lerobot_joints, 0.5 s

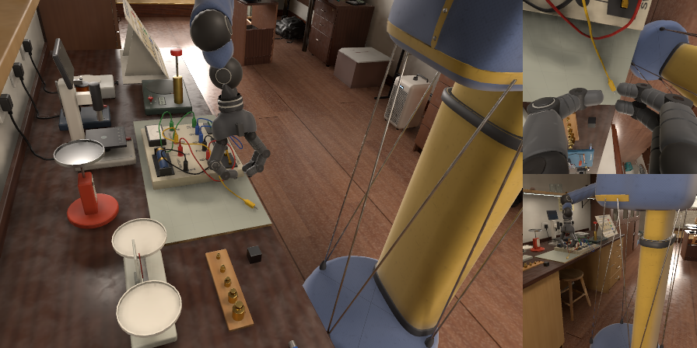R joints 72 33 -105 110 -60 -11 -28, 549 -31 849, -15 23 -96, -97 -20 10, 18, tips 0 -21 158, 15 20 160, -15 19 160. Torso joints 892. Base. Camera 733 730 1431, -24 -77 -59, -97 23 9
{"j1.pos": 71.6, "j2.pos": 32.9, "j3.pos": -105.5, "j4.pos": 110.1, "j5.pos": -60.2, "j6.pos": -11.4, "j7.pos": -28.5, "grip.pos": 12, "thumb_x.pos": 0.0, "thumb_y.pos": -21.0, "thumb_z.pos": 158.4, "index_x.pos": 15.2, "index_y.pos": 19.8, "index_z.pos": 160.1, "middle_x.pos": -15.2, "middle_y.pos": 19.5, "middle_z.pos": 160.1, "t1.pos": 892.4, "forward.pos": 0.0, "left.pos": 0.0, "turn_left.pos": 0.0}

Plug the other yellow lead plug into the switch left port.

{"j1.pos": 63.7, "j2.pos": 34.3, "j3.pos": -104.0, "j4.pos": 101.1, "j5.pos": -48.9, "j6.pos": 2.2, "j7.pos": -40.3, "grip.pos": 12, "thumb_x.pos": 0.0, "thumb_y.pos": -21.3, "thumb_z.pos": 158.4, "index_x.pos": 15.2, "index_y.pos": 20.1, "index_z.pos": 160.0, "middle_x.pos": -15.2, "middle_y.pos": 19.7, "middle_z.pos": 160.0, "t1.pos": 891.7, "forward.pos": 0.1, "left.pos": 0.0, "turn_left.pos": 0.0}
